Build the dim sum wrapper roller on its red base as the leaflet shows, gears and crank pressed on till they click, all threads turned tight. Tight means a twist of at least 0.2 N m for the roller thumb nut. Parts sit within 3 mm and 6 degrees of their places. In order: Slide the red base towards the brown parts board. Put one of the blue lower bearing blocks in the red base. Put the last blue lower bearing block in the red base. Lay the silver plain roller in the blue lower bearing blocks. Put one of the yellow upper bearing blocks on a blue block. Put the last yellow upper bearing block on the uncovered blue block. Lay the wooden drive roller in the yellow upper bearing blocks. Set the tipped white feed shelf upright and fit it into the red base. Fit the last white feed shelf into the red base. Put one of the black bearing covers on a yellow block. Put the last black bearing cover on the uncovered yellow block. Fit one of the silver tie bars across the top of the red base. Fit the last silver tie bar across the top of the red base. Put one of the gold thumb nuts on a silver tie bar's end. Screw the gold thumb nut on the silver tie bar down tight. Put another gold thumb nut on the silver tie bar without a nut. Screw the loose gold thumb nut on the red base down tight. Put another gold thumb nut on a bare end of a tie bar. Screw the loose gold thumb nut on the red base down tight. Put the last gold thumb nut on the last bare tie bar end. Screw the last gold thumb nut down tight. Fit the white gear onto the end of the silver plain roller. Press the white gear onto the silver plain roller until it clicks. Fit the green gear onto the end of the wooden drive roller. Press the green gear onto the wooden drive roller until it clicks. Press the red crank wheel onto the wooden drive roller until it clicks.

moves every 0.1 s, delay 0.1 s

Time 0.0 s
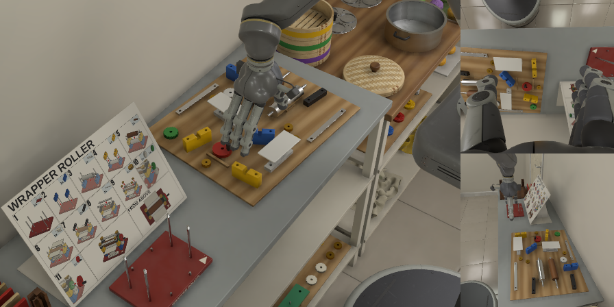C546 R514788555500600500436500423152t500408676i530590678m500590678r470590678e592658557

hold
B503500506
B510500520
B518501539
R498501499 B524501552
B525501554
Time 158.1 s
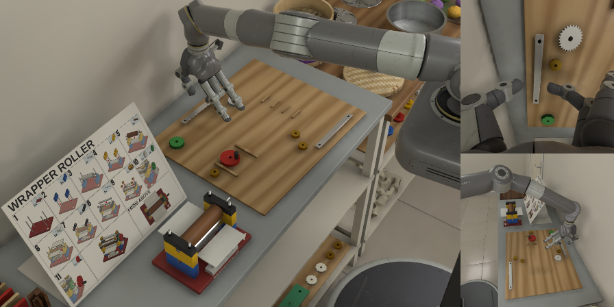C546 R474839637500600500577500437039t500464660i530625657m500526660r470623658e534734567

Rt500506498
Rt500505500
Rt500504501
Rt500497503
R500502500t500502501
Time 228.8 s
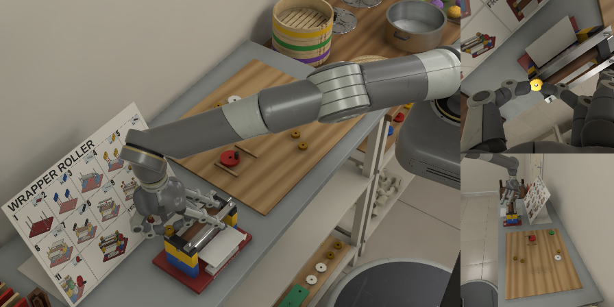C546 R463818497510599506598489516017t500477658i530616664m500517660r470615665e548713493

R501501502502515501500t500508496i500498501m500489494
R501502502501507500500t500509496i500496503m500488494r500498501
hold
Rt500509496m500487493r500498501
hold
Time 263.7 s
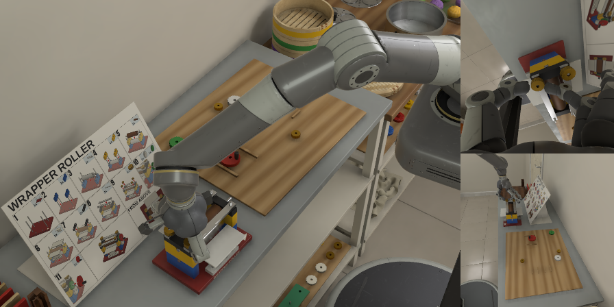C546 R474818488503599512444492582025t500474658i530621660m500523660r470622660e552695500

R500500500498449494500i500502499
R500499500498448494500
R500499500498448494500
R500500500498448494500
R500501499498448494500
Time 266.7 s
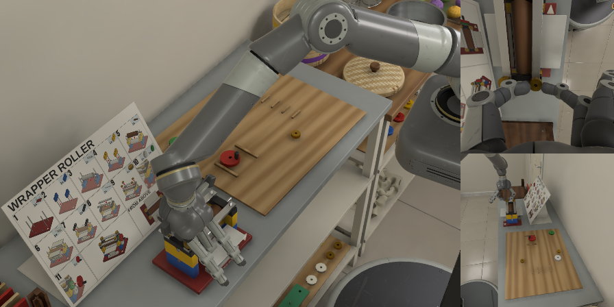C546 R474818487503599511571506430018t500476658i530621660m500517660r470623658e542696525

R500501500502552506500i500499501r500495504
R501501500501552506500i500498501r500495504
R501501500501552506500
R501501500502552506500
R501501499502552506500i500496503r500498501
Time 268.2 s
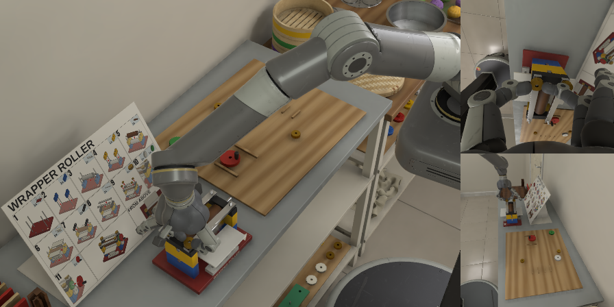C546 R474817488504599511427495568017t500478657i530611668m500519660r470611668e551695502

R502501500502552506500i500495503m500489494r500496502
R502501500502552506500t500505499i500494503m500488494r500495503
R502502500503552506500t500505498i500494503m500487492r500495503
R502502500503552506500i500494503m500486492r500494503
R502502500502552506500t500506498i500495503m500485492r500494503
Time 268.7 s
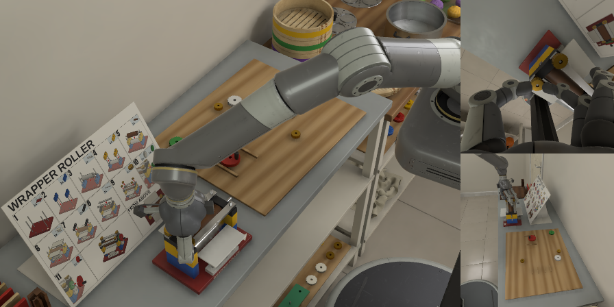C546 R474817488503599511509489599017t500479657i530605671m500519661r470606671e555697494

R502502500502552506500i500495503m500484491r500494503
R502502499502552505500i500495503r500495503
R502502499502552505500
R502502499502552506500t500507497i500496502r500496502
R502502498502550506500
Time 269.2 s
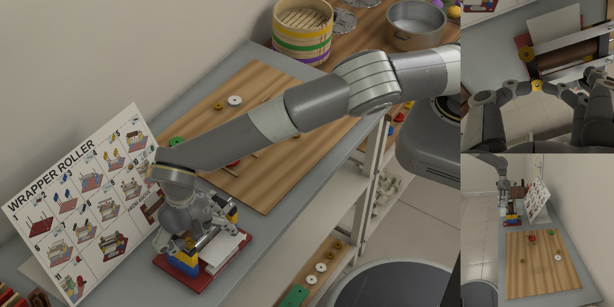C546 R474817488503599511593493536017t500478658i530597675m500518661r470598675e560703483

R502502498502532503500
R501502498501511501500
hold
hold
R501502499500497499500t500504498m500492496
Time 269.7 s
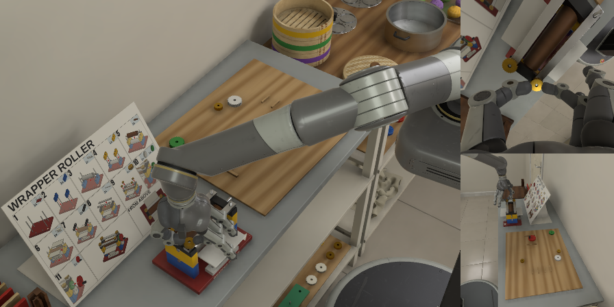C546 R474817488503599511600498498017t500478658i530595676m500518660r470595676e561705480

R501502499500492498500t500501500m500499500
R501502499499475496500t500499500m500501500
R501502499498457495500t500497500m500503500
R501502500498448494500t500495500m500505500
R500501501499446494500t500496500
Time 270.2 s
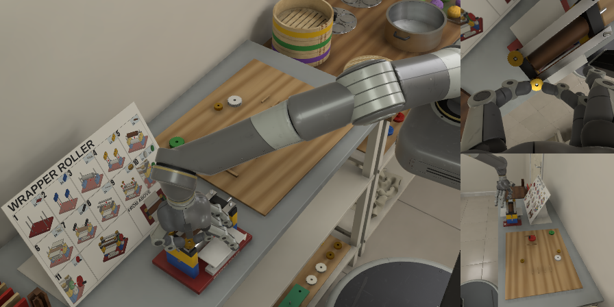C546 R475818487503599511590492542020t500476658i530595676m500519660r470595676e559702485

R499500501498447494500t500498500
R500499500498448494500i500513493r500513493
R500499501498448494500t500501500i500519489r500519489
R500499501498448494500i500523485r500523485
R499500500498448494500i500517488r500516489
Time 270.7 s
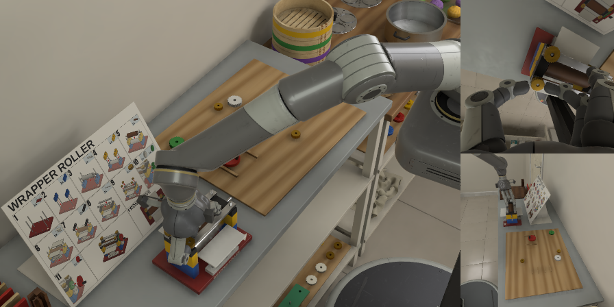C546 R474818488503599512521488597026t500474658i530605671m500523660r470605671e556697492

R499500500498448494500i500512491r500512491
R500500500498449493500
R500500500498448494500i500504497r500504497
R500500500498448494500
R500500500499448494500
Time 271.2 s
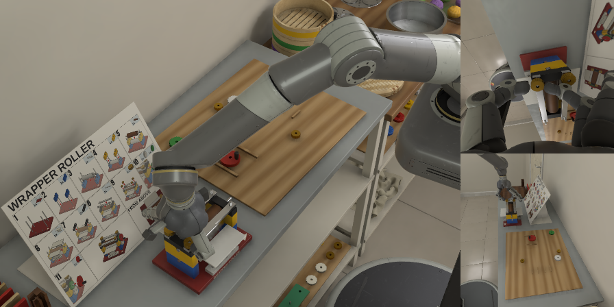C546 R474818488503599511428494570025t500475658i530624658m500523660r470624658e551695502

R500499500498448494500
R500500500498449494500r500501499
R500500500498449494500
R501500499498448494500
R501500499499448494500r500502498
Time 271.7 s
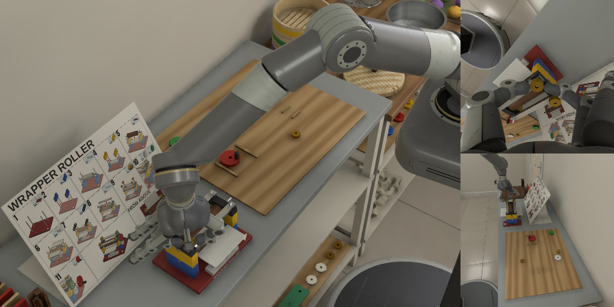C546 R474818487503599511403505478025t500475658i530625657m500523660r470623658e548694510

R501500500499448494500
R500500500498448493500
R500500500498448493500
R500500501498448494500
R501500500498448494500
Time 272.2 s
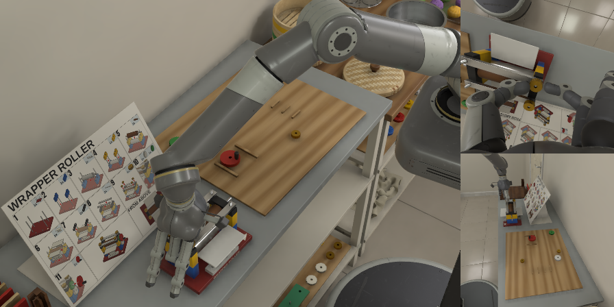C546 R474818487503599511468512406025t500475658i530625657m500523660r470623659e545695518

R501500500498448494500
R501500500498448494500
R501500501499448494500
R501500501499449494500
R500500500498450494500
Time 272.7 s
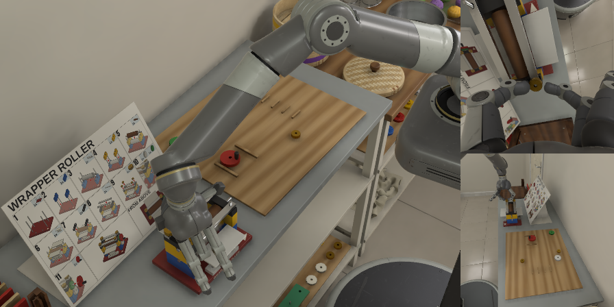C546 R474818487503599512563507422025t500475658i530625657m500523660r470623659e542696525

R500500500498452494500
R500500500499469497500
R500500500499489499500
hold
hold
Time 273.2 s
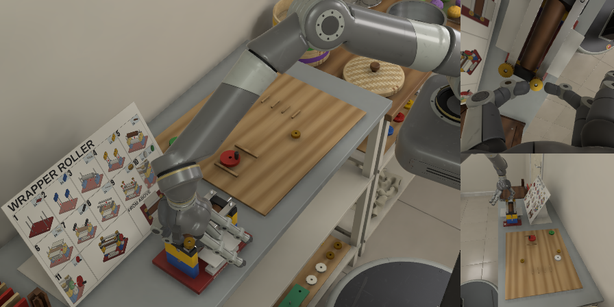C546 R475818487503599511598499478025t500475658i530625657m500523660r470623659e541698529

R500500500501502500500t500504500m500496500r500502498
R501500500501503500500t500505500m500495500
R501500500500503500500t500505500m500495500
R501500501500506501500t500499500m500495500
R501500500501523503500t500500499m500499499
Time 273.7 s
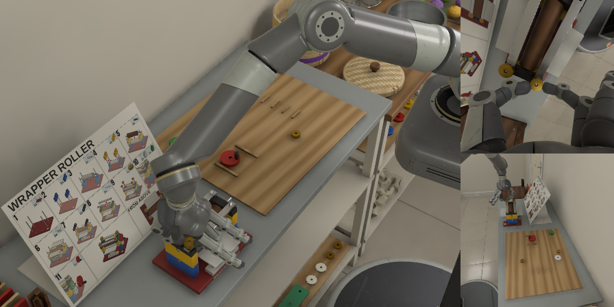C546 R474818487503599512597500475019t500477659i530625657m500519660r470622660e541698528

R501500500501541505500t500502498i500499501m500495497r500501499
R500500500501549506500t500504498i500498502m500495497
R500501500502550506500i500497502r500500499
R501501500502551505500i500497502m500496499r500500499
R501501500501552506500r500501499
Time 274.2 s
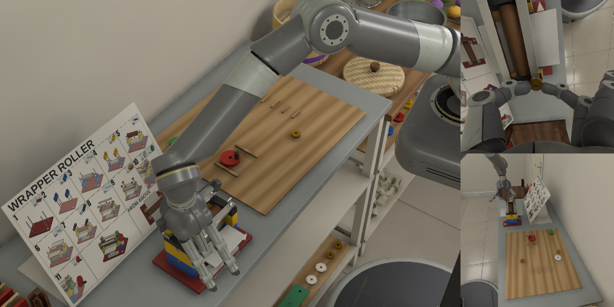C546 R474818487503599512556508418018t500476658i530623659m500517659r470620661e543696524

R501501500501553506500i500497502
R501501500502553506500
R501501500502553506500
R501501500502553506500t500505498i500498502m500495498r500503498
R501501501502553506500
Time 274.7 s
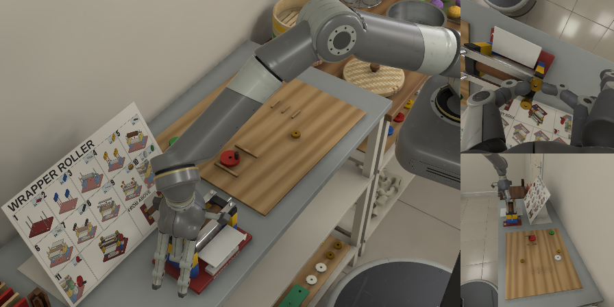C546 R474818487503599512460512409017t500477658i530619662m500517659r470618663e545695517

R501501501502552506500t500506498i500497502m500493498r500501499
R501501501502552506500
R501501500502553506500t500506497i500497502m500491496r500499501
R501501500502553506500m500489495r500498502
R501502500502552507500
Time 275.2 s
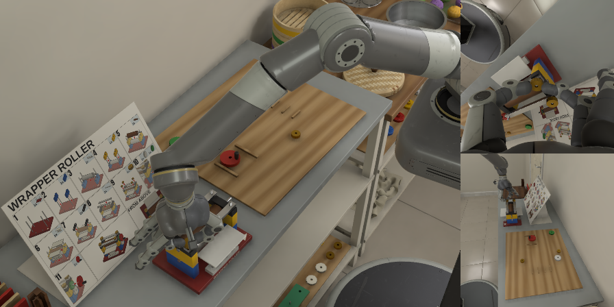C546 R474818488504599512401505487016t500478658i530615664m500518660r470619662e548694510

R501502500502552507500t500506497i500498502m500487494r500499501
R502501500502553506500
R502502500502553506500t500507497i500498502m500486492
R502502500502553506500i500498501m500485492r500499500
R502502500502553506500t500508497i500498501m500484491r500499501
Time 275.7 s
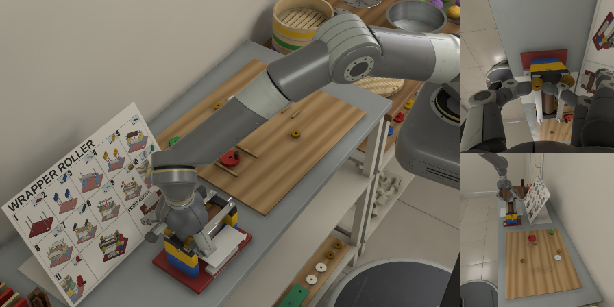C546 R474818488503599511436493577016t500479657i530613666m500518661r470618663e551695502

R502502500502552506500i500498501m500483490
R502502500502552506500m500482489r500496503
R503502500502552506500t500508497i500498501m500481489r500499501
R503502499502542505500
R503502499502530503500t500509496i500498501m500480487r500502498
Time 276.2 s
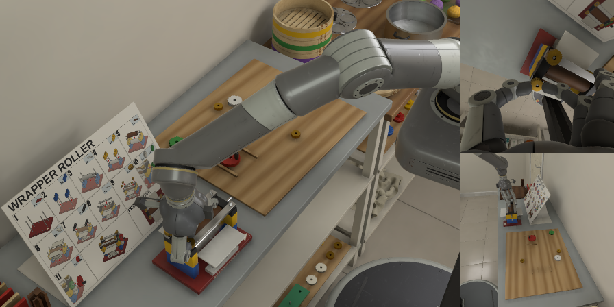C546 R474818488503599511531489594016t500479657i530611667m500518661r470613667e555697493

R502502499501523502500
R502502499501521502500t500510495i500499501m500478486
R502502499501522502500t500511495i500498501r500496502
R502502499501522502500i500498502m500477485r500494504
R502502498501522502500t500512495m500476485r500493504
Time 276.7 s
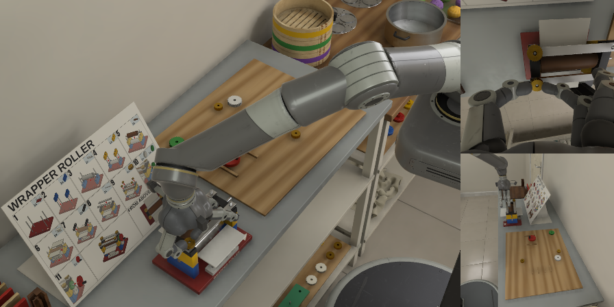C546 R474818488503599511572490569016t500479657i530608669m500518661r470614665e557699488

R502502498501522502500t500512494i500498501m500476484r500494504
R502502498501522502500
R502502498501522502500t500513493i500498501m500474483r500497502
R501503499501522502500
R501503500501521502500t500515492i500498501m500473482r500498501
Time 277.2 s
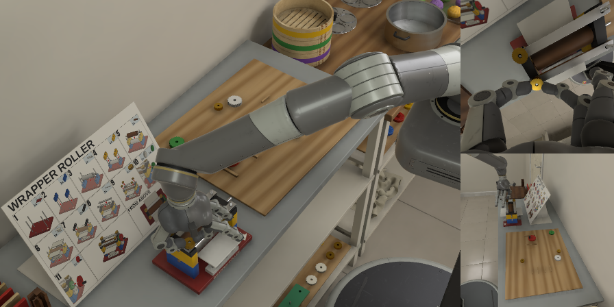C546 R474817487503599512595494530017t500478658i530605671m500518661r470606671e560703484

R501502501500514501500
R501502501500506500500t500516492i500498501m500472481r500497501
hold
Rt500517491i500498501m500472480r500498501
Rm500471479r500499501
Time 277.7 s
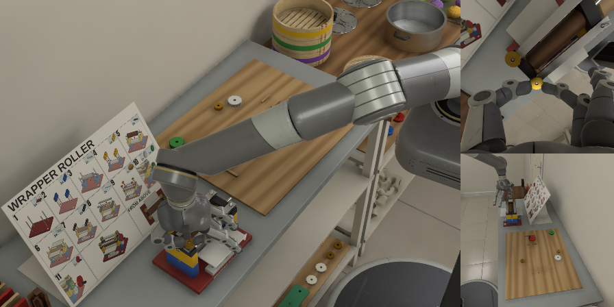C546 R475817487503599511599496514016t500478658i530602672m500518661r470602672e560703483

hold
R500502502500501500500t500518490i500498501m500470478r500498501
R500502502501507500500i500497502m500469477r500497502
R500502502501513501500i500495503m500470478r500495502
R501502502501511501500t500517491m500472480r500495502
R501502502500506500500t500516491i500496502r500496502
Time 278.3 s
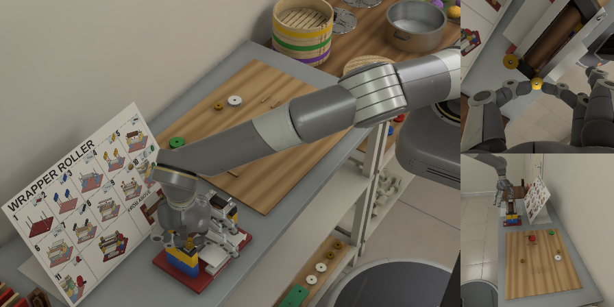C546 R474817487503599512600497502016t500478658i530599675m500517660r470598674e561704482

Ri500497501m500473481r500498501
Rt500515492m500474482
Rr500499501
hold
Rt500513493m500478485
R501502502500499500500t500505498m500490495
R501502502500497499500t500499500m500501500r500500499
R500502503500483497500t500498500m500502500
